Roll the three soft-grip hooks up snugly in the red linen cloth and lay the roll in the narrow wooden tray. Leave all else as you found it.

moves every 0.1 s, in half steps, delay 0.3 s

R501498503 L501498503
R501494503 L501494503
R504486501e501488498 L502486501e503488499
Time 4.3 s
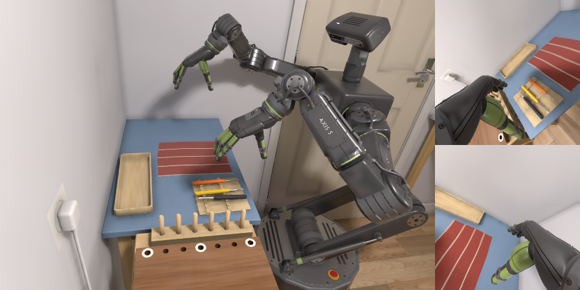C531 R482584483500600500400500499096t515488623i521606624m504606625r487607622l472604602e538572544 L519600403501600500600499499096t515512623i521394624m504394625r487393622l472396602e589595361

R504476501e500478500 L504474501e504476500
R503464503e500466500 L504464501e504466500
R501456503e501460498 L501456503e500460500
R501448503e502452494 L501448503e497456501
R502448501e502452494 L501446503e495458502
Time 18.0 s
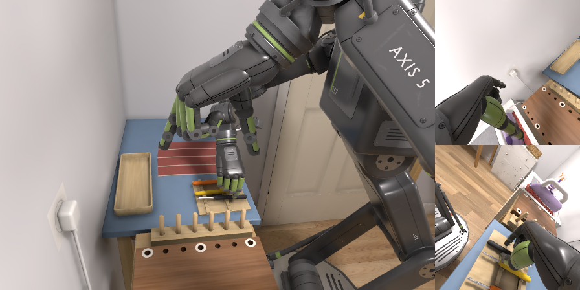C531 R517635407501600501524500403009t515529624i515563626m506544574r490540566l479539560e535585499 L497550327501600500600499498072t515512623i515394624m506457575r490460566l478461560e567545285

hold
Ri500503500
Ri499503500
R503508505t500505500i500497500
R503502505i500498501
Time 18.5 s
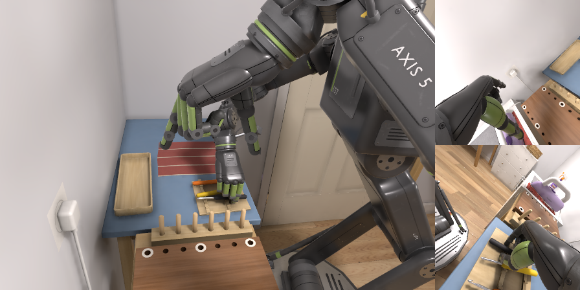C531 R517638406500600500524500403009t515529624i516562625m506544574r490540566l479539560e536586499 L497550327501600500600499498072t515512623i515394624m506457575r490460566l478461560e567545285

R502496504t500505500i500497501
R502496504t500505500i501495500
R502496504t500505500i501493500
Rt499501499i500497499
Rt500505498i501493497m500500499r500500499l500500499
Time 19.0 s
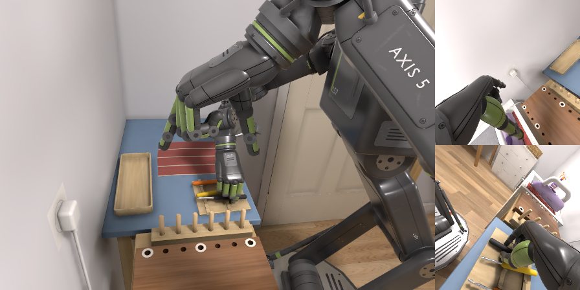C531 R517638406500600500524500403004t515534624i515562626m506544574r490540566l479539560e536586499 L497550327501600500600499498072t515512623i515394624m506457575r490460566l478461560e567545285

Rt501507498i501492497m500500497r500500497l500500497
Rt501508498l501500497
Rm500500497r500500497
R501496502m500500497r500500497l501501498
R501488502m500500497l500500498
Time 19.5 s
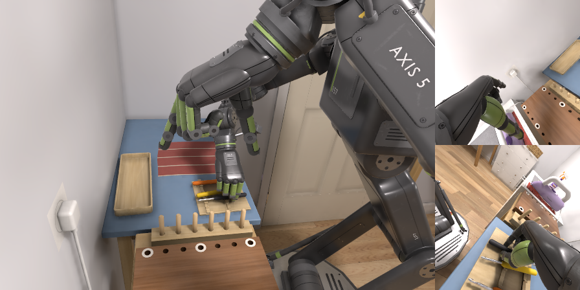C531 R517638407500600500524500403001t515535624i516558625m506544573r490540565l479539558e536586499 L497550327501600500600499498072t515512623i515394624m506457575r490460566l478461560e567545285

R501476502m500500497r500500497l500500498
R499460507498504501500
R496452513498510501500m500500497r500501498l500501498
R486466525500520500500
R477484539500530500500
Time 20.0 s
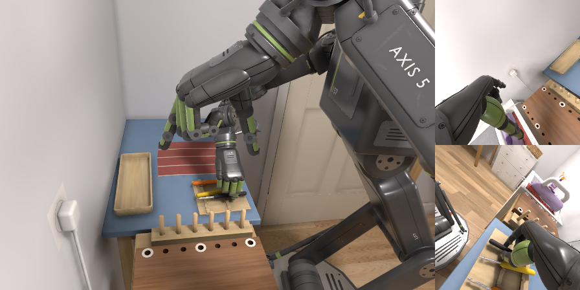C531 R517636407500600500524500403000t515536624i516558626m507544568r490540561l479539555e536585499 L497550327501600500600499498072t515512623i515394624m506457575r490460566l478461560e567545285

R473494545500536500500r499501499
R475498544500536500500
R476500541500536500500
R475498540500538500500
R477498539500536500500e520492530
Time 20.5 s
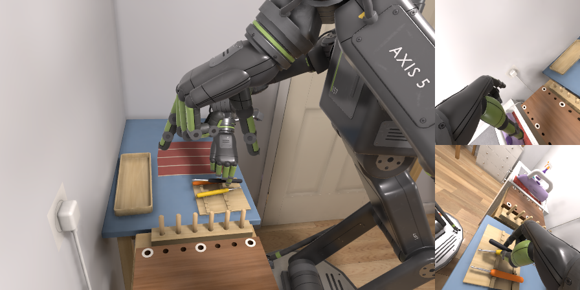C531 R512629414500600500503500400000t515536624i516558626m507544566r490541558l479540553e538582508 L497550327501600500600499498072t515512623i515394624m506457575r490460566l478461560e567545285

R478498540501536502500
R478498540501536502500
R478498540500536500500
R477498539500536500500
R477498539501536502500
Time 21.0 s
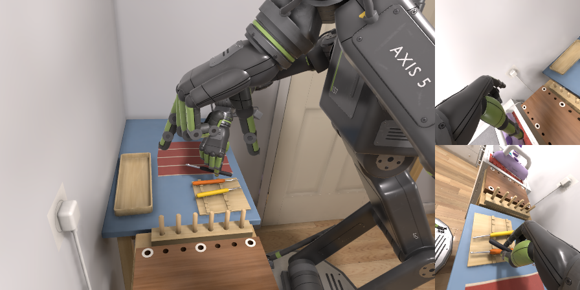C531 R505629425500600500469500405000t515536624i516558626m507544566r490542558l478540553e544581516 L497550327501600500600499498072t515512623i515394624m506457575r490460566l478461560e568544285

R477498539501536502500
R478498540500538500500
R477498539500538500500
R477498539501536502500
R478498540501536502500
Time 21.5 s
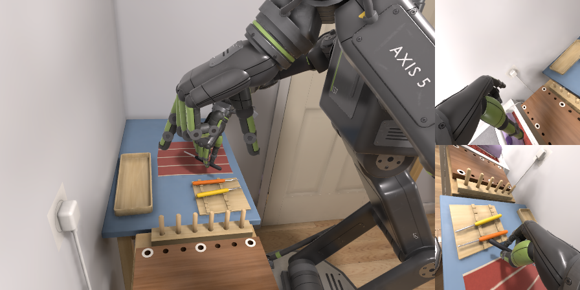C531 R498629435500600500439500421000t515536624i516558626m507544566r490542558l478540553e550581521 L497550327501600500600499498072t515512623i515394624m506457575r490460566l478461560e568545285

R476498541498536501500
R476500541500536500500
R476498541500536500500
R476498541501536502500t502507498i501494498
R474502542501536502500
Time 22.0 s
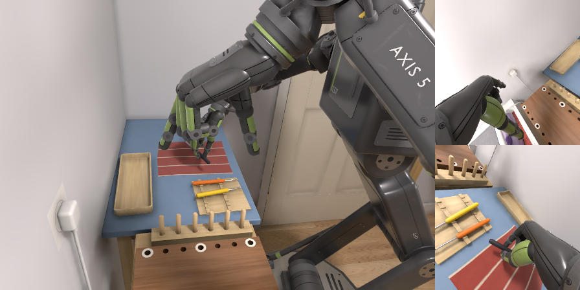C531 R491629447500600499413500450000t515536624i516558626m507544566r490542558l478540553e554583524 L497550327501600500600499498072t515512623i515394624m506457575r490460566l478461560e568545285

R478518536500530500500
R483534529500524500500
R493540517500514500500e504512494
R499540507e503510496
R501532502
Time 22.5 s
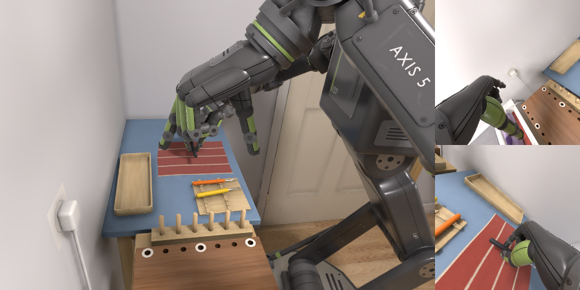C531 R484632457500600500402500479000t516536624i516558625m507544566r490542558l478540553e556585523 L497550327501600500600499498072t515512623i515394624m506457575r490460566l478461560e568545285

R502522499
R503510501
Rt499506498i501493498
R503504501
hold
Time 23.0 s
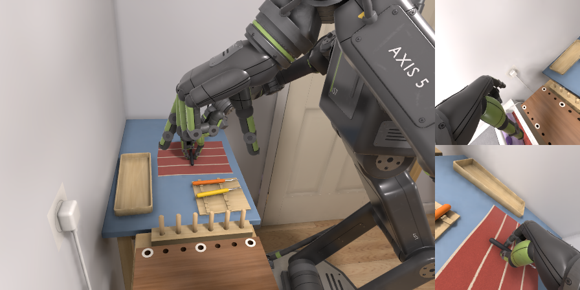C531 R483640458500600500401500483000t516536624i516558625m507544566r490542558l478540553e557587522 L497550327501600500600499498072t515512623i515394624m506457575r490460566l478461560e567545285

Ri501494498
R503500501t500503499i501497499m500500502r500500502l500500501
R500494500t500497500i500503500m500500505r500499504l501499504
R500482500t499493500i499507500m500500504l500499503
R501468502i499508500
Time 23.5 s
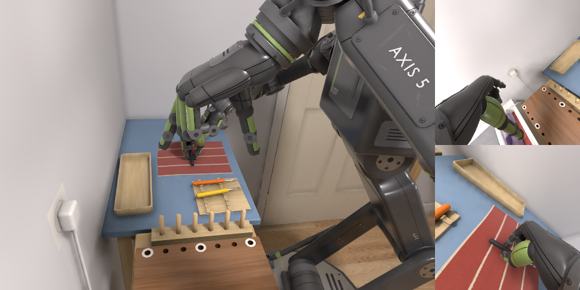C531 R483640458500600500401500483000t516535624i516557625m507544566r490542558l478540553e557587522 L497550327501600500600499498072t515512623i515394624m506457575r490460566l478461560e567545285

R504450498500496500500m500500502r500500502l500500502
R505442493500492500500i499502500
R510456479500480500500m499500502r500500502
R515480468500468500500m499500502r500500502l501500502
R517494462500464500500m500500502r500500502
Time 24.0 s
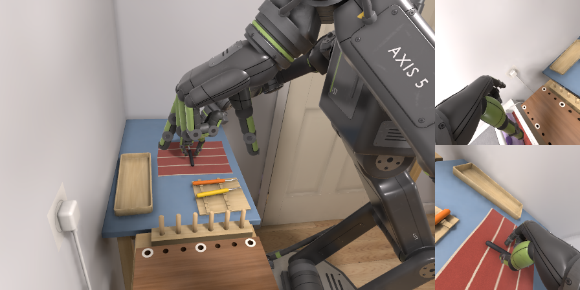C531 R483634458500600500402500482011t515529624i515565625m507544570r490541562l478539556e556585523 L497550327501600500600499498072t515512623i515394624m506457575r490460566l478461560e567545285

R517496462500464500500m500500502
R517498462500462500500
R515498463500462500500
R516498465500464500500
R516498465499464498500
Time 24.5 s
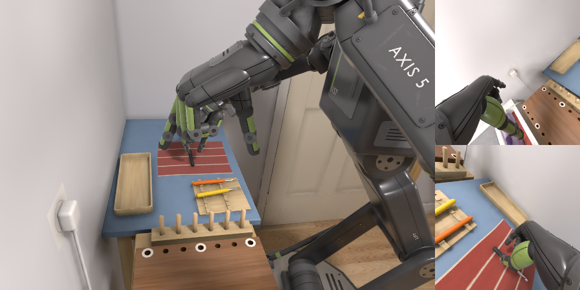C531 R486628449500600500410500457011t515528624i515566625m506544573r490541565l479539559e553583523 L497550327501600500600499498072t515512623i515394624m506457575r490460566l478461560e567545285

R515498468497462499500e479486490
R515498468498462501500
R515498468500464500500
R516498465500464500500
R514498466500462500500
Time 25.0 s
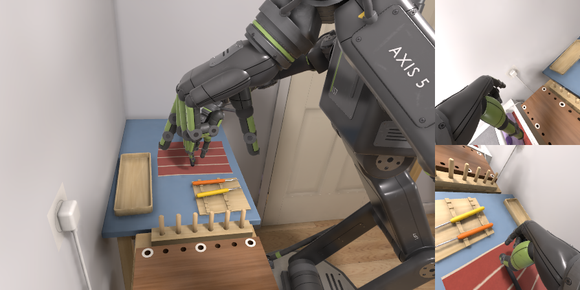C531 R490628439500600500431500428011t515528624i515566625m506544574r490541565l479539559e549581521 L497550327501600500600499498072t515512623i515394624m506457575r490460566l478461560e567545285

R514498466500462500500
R515498468499464498500
R517498467497464499500
R517498467498462501500
R517498467500462500500
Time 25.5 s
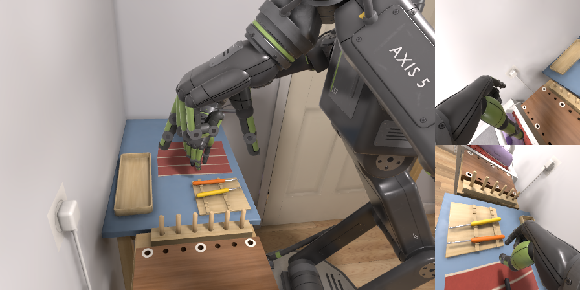C531 R493628430500600501460501408011t515528624i515566625m506544574r490541565l479539559e543579516 L497550327501600500600499498072t515512623i515394624m506457575r490460566l478461560e567545285

R516496465500464500500
R515498463500464500500
R515498463500464500500
R516498465500464500500
R516502469500468500500
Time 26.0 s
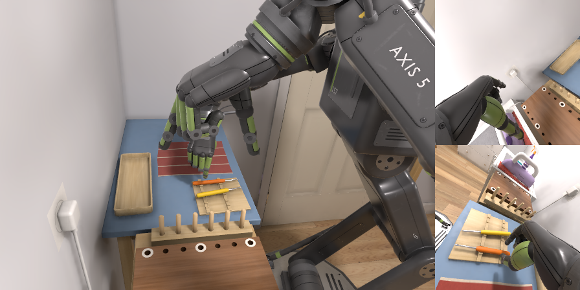C531 R498628420500600500494500400011t515528624i515566625m506544574r490541565l479539559e537579508 L497550327501600500600499498072t515512623i515394624m506457575r490460566l478461560e567545285

R512504476500476500500
R507502487500486500500
hold
hold
hold
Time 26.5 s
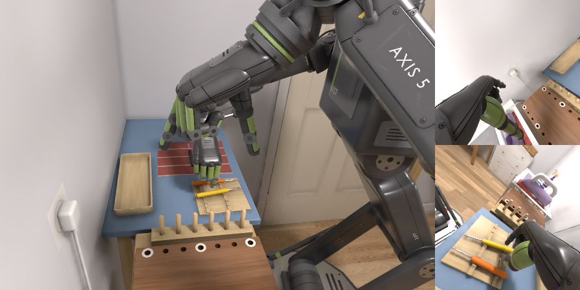C531 R501629410500600500525500403011t515528624i515566625m506544574r490541565l479539559e531580497 L497550327501600500600499498072t515512623i515394624m506457575r490460566l478461560e567545285

R504506498498490501500
R506516495500478500500
R508524494500476500500
R507528496500480500500
R504528500500488500500
